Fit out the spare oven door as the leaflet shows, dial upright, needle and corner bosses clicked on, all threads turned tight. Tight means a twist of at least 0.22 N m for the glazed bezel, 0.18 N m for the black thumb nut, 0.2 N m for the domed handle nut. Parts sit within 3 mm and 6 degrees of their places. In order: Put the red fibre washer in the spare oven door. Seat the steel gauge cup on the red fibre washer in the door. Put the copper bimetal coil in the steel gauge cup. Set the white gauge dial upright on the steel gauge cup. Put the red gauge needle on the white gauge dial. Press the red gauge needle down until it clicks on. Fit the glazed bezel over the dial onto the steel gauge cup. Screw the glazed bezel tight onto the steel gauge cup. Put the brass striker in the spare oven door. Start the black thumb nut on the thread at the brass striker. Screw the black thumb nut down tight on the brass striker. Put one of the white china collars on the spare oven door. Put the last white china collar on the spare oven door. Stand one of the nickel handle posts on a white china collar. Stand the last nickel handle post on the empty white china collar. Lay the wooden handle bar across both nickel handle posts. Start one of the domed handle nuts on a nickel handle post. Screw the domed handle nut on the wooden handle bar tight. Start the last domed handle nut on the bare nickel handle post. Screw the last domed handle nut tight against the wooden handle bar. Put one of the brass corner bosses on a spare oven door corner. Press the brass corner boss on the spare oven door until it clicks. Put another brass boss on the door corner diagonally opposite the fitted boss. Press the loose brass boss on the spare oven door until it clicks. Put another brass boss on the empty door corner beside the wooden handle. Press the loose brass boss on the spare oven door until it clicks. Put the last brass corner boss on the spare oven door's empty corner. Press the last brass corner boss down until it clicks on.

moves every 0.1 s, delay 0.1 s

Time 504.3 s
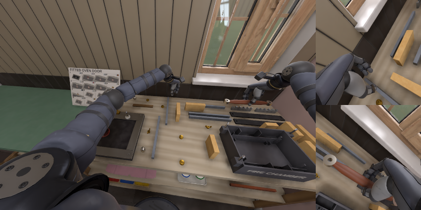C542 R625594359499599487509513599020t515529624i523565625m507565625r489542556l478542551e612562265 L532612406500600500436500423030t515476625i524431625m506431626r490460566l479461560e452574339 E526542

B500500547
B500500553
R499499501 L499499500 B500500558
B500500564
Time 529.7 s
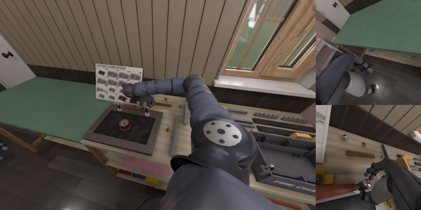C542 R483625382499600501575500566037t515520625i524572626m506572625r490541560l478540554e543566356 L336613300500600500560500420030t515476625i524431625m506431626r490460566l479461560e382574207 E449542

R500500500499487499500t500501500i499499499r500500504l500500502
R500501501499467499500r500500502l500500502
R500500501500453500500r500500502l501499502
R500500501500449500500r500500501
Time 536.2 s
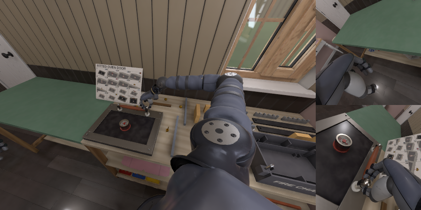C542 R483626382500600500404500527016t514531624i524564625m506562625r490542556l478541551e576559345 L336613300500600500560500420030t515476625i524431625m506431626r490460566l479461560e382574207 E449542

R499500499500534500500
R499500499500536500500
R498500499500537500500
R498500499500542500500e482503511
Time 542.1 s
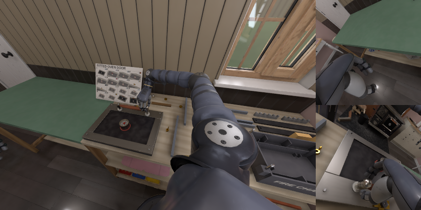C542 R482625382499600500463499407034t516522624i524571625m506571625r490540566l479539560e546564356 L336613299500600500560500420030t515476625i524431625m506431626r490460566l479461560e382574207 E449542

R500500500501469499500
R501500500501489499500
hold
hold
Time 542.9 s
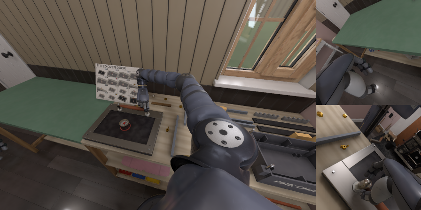C542 R482625382500600500510500401034t516522624i524571625m506571625r490540566l479539560e534565357 L336613300500600500560500420030t515476625i524431625m506431626r490460566l479461560e382574207 E449542

hold
Rt499501500m500499500
Rt499505500i500496500m500495500
hold
Rt500505500i500496500m500495500
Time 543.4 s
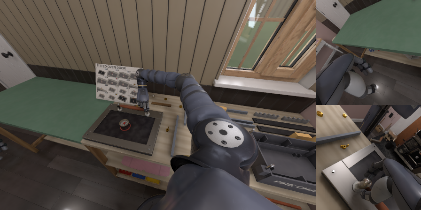C542 R482626382500600500510500401031t515523624i524570625m506570625r490540566l479539560e534565357 L336612300500600500560500420030t515476625i524431625m506431626r490460566l479461560e382574207 E449542

Rt500504500i500496500m500495500
Rt500504500i500496500m500495500
Rt500504500i500496500m500500499
Rt500501500i499500500m500499499
Rt501515496i499494498m500492497r500500498l500500498
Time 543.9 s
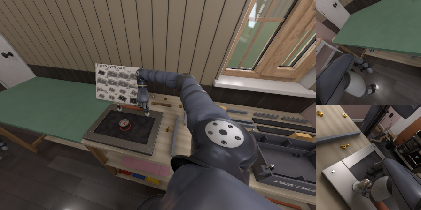C542 R482626382500600500510500401021t515528625i524564626m506565625r490540566l479539560e534565357 L336612300500600500560500420030t515476625i524431625m506431626r490460566l479461560e382574207 E449542

Rt503527490i498488496m499486495r500500497
Rt503525490r500500497l501500497
R500500500500514500500i498488496m499486494r500500497e510496500
R500500499500536500500t502524491m500487495r500500497l501500497
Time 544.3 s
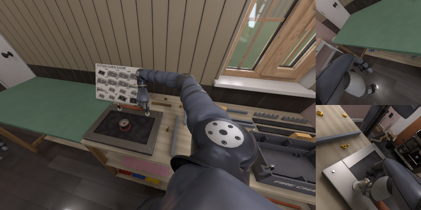C542 R482626382500600500510500401017t515531624i524564625m506563625r490540564l479539558e534565357 L336612299500600500560500420030t515476625i524431625m506431626r490460566l479461560e382574207 E449542

R501499499500551500500t502526491i498487496m500487495r500500497
R501499500500555500500t502524491i498488496m500488495r500500497l500500498
R500500500501555500500t503528489i498487496m500486494r500500497l500500498e553492489
R500500499501555500500t504531487i497485495m500484493l500500498
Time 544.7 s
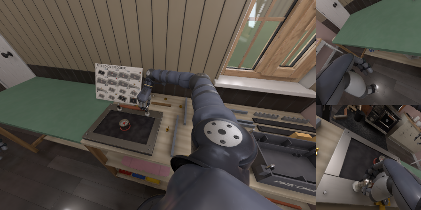C542 R482626382501600500448500415017t514531624i524563625m505563625r490540560l479539555e550564355 L335612299500600500560500420030t515476625i524431625m506431626r490460566l479461560e382574207 E449542

R500499499501553501500t505534484i497483494m500483492r500501498l500501498
R500500500500549501500t504531487i497486495m500484493
R500500500500544500500t506534484i497484494m500483492l500501499
R499500500500539500500r499501499l500501499
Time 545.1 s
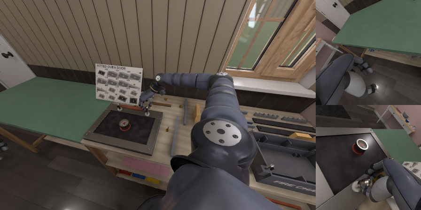C542 R482626382500600500401500483017t514531624i525562625m506563625r491540557l479540552e569560349 L335613300500600500560500420030t515476625i524431625m506431626r490460566l479461560e382574207 E449542

R499500500500536500500
R499500499500534500500r500501499l500501499
R499500499500533500500
R499500499500534499500r500502499
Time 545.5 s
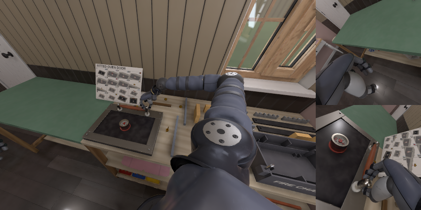C542 R482626382500600500406500535016t513531624i525562625m507563625r490541556l478542551e577559345 L335613300500600500560500420030t515476625i524431625m506431626r490460566l479461560e382574207 E449542

R498500499500534499500
R498500500500536499500
R498500500500540500500
R498500500500545500500t509534485m498481491e477505513
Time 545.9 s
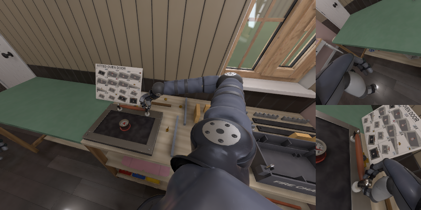C542 R482626381500600500436500577016t512531624i525562625m507563625r490543556l478542551e576559345 L335613300500600500560500420030t515476625i524431625m506431626r490460566l479461560e382574207 E449542

R498500500500550499500
R498500501500554499500
R499500501500555499500e450507518
R498500501500556499500
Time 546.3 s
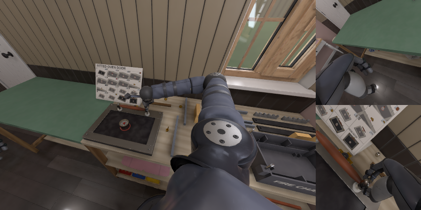C542 R482626381499600500504500600016t514531624i525562625m504562625r490543556l478542551e564562351 L335612300500600500560500420030t515476625i524431625m506431626r490460566l479461560e382574207 E449542

R498500501500556499500t508534484i496484494m501484492
R498499501499553499500
R499499501499533499500
R498499501500513499500
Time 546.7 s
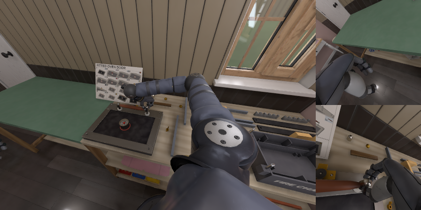C542 R482625381499600500572500569016t514531624i524563625m505562625r490543556l478542551e545565357 L335612300500600500560500420030t515476625i524431625m506431626r490460566l479461560e382574207 E449542

hold
hold
R500500500
hold
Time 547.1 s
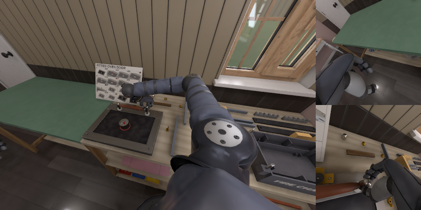C542 R482625381500600501575500566016t515531624i524563625m505562625r490543556l478542551e542565357 L335612300500600500560500420030t515476625i524431625m506431626r490460566l479461560e382574207 E449542

Ri497482493
hold
R500500500500500500500
hold
hold
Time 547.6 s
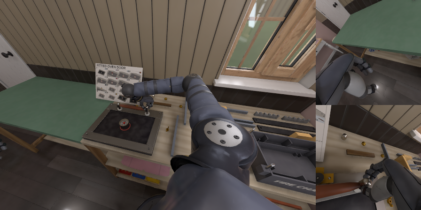C542 R482625381500600501575500566016t516531624i525563625m506562625r490543556l478542551e542565357 L335612300500600500560500420030t515476625i524431625m506431626r490460566l479461560e382574207 E449542

hold
Rt505532486
Rt502516495i498491497m500492497
Rt500499500i500501500m500501500
Rt500498500i500502500m500502500
Rt500498500i500503500m500503500
Rt501497500i500503500m500504500
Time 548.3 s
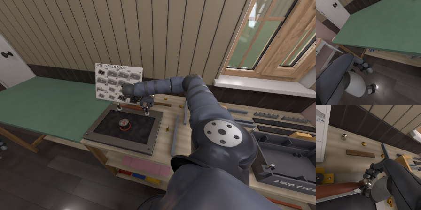C542 R482625381500600501575500566021t515529624i525565625m506564625r490543556l478542551e542565357 L336612300500600500560500420030t515476625i524431625m506431626r490460566l479461560e382574207 E449542

Rt500493500i500507500m500508500r500498502l500499502
Ri499505500r500499504l500499503
Rt499496500r500497505l501498506
Rm501501500r500499506l500499504
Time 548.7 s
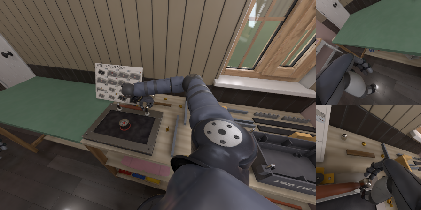C542 R482625381500600501575500566033t515523624i525571625m506571625r490541558l478541553e542565357 L336612300500600500560500420030t515476625i524431625m506431626r490460566l479461560e382574207 E449542

Ri499500500l500500503
R500500501499486500500r500501503l500500502
R499500502499464500500r500500502
R500499502500450500500t500501500r500500502
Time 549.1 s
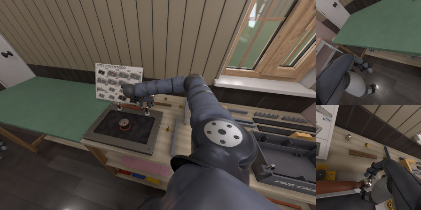C542 R482625381500600500570500571035t515522624i524571625m507572625r490541564l478540557e544565356 L336612299500600500560500420030t515476625i524431625m506431626r490460566l479461560e382574207 E449542

R500499500500446500500l501500501
R501499499500445500500r500500501
R501500499500445501500
R500499500500448501500l500499501
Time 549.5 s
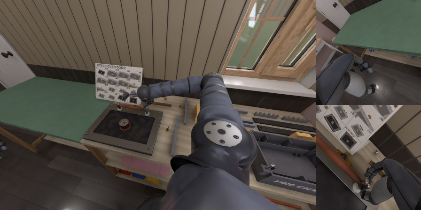C542 R482625382501600500491500600034t515522624i524571625m507572625r490540566l479540559e562562352 L336612300500600500560500420030t515476625i524431625m506431626r490460566l479461560e382574207 E449542

R500499500500452501500
R501500500499456501500
R501500501499460501500
R500499501500464501500
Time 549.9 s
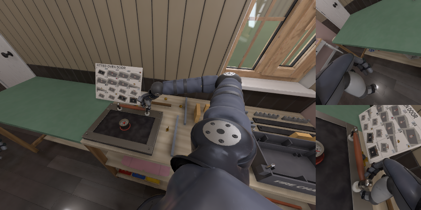C542 R482625382501600500429501571034t515522624i523572625m507572625r490540566l479539560e575559346 L335612300500600500560500420030t515476625i524431625m506431626r490460566l479461560e382574207 E449542

R500500500500465501500
R500500501500466500500
R500500501500466500500
R500500500500465500500
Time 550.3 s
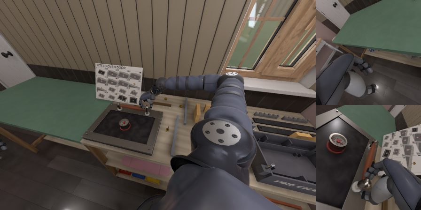C542 R482625382501600500404501527034t515522624i524571625m507572625r490540566l479539560e577559345 L336612300500600500560500420030t515476625i524431625m506431626r490460566l479461560e382574207 E449542

R500499500500462501500e484501510
R499499499500457501500
R499499499500453501500
R500501499499449500500
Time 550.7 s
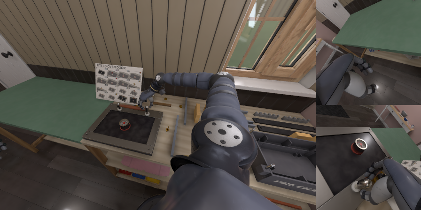C542 R482625382500600500405500469034t515522624i524571625m507572625r490540566l479539560e570560349 L335612300500600500560500420030t515476625i524431625m506431626r490460566l479461560e382574207 E449542

R499500500500447500500e453506516
R499500500500445500500
R500499500500445500500
R500500500500445499500
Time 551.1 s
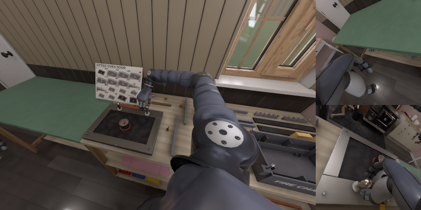C542 R482625382499600500455499411034t515522624i524571625m507572625r490540566l479539560e551563355 L336612299500600500560500420030t515476625i524431625m506431626r490460566l479461560e382574207 E449542

R500500500500453499500e456499504
R500500500500474499500
R500499500501492499500
hold
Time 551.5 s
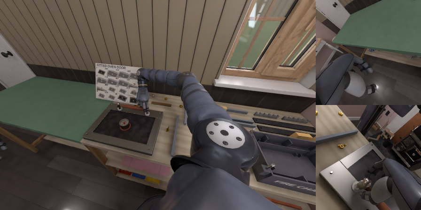C542 R482625382500600499506499400034t515522624i524571625m507572625r490540566l479539560e535563357 L336612300500600500560500420030t515476625i524431625m506431626r490460566l479461560e383574207 E449542

R501500500
Rt500504500i500495500m500495500
hold
R500500500t500504500i500495500m500494500
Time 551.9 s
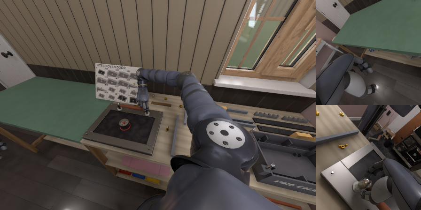C542 R482625382500600500506500400032t515523624i524570625m507571626r490540566l479539560e535563357 L336612299500600500560500420030t515476625i524431625m506431626r490460566l479461560e382574207 E449542

Rt500503500i500495500m500494500
Rt500503500i500495500m500494500
Rt500503500i500495500m500499500
Ri500498499m499497498
Rt501517495i499492497m499491496r500500498l500501498
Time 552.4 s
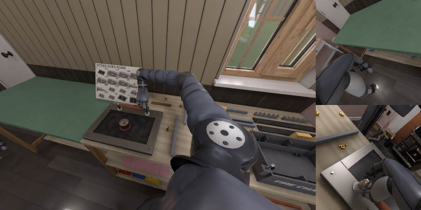C542 R482625382500600500506500400021t515527624i524564626m507564626r490540566l479539560e535563357 L336612300500600500560500420030t515476625i524431625m506431626r490460566l479461560e382574207 E449542

Rt502526491i498488496m499486494r500500497l501500497
Rt502524491i498488496l501501497
R500500500500508500500t502524491i498487496m500486494r500500497l501501497
R500500500500529500500t502525491r500500497
R500500500501547500500i497486495r500500497l500500498
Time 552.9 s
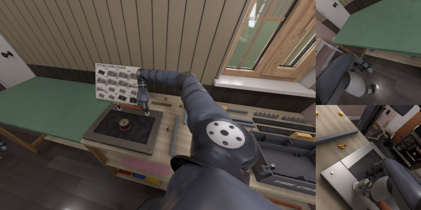C542 R482625382500600500505500400017t516530624i524563625m506563625r490540563l479540557e536563357 L336612300500600500560500420030t515476625i524431625m506431626r490460566l479461560e382574207 E449542

R501500500501554500500t503529488i496485494m499484493r500500497l500500498
R501500500500556501500t504532486i496483494m498482492l500500498e553494490
R500500500500556501500t504534485r500501497l500501498
R500500500500554500500l500501498
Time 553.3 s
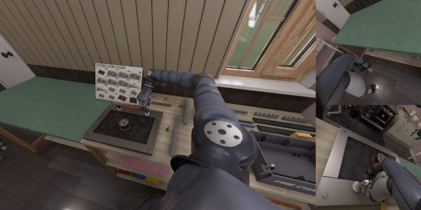C542 R482625382501600500442501419017t515530624i524562625m507563625r491540559l479540554e555563354 L335612300500600500560500420030t515476625i524431625m506431626r490460566l479461560e382574207 E449542

R500500500500549500500i497483493
R500500500501544500500r499501499l500501499
R500500500501540500500
R500500500500536501500
